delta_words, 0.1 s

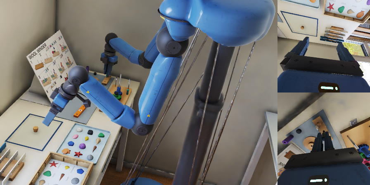R -44 1005 1926, -1 100 1, 85 1 -53, 12. L -223 824 1155, -42 90 9, -20 0 -98, 94. Base. Camera 1071, 8 50 86, 99 -15 0

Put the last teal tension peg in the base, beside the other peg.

R right 2 up 40 near 13 ccw 2 close 12 L right 0 B500500500
